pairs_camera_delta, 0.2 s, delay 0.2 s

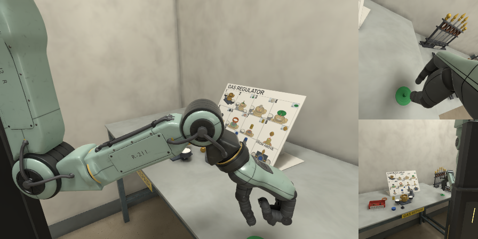R 177 212 448, 6 95 31, 100 -3 -8, 11, tips 19 35 149, 20 78 150, 8 53 90, -13 48 80. Base. Camera 1235, -6 -95 -31

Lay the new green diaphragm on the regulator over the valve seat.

position x=+0 y=+13 z=+4 rotation rx=-0.1 ry=+0.0 rz=+0.0 grip=+1 thumb thumb_x=+0 thumb_y=+0 thumb_z=+0 index index_x=+0 index_y=+0 index_z=+0 middle middle_x=+0 middle_y=+0 middle_z=-1 ring ring_x=+0 ring_y=+0 ring_z=+0 | base forward=+0 left=+0 turn_left=+0.0
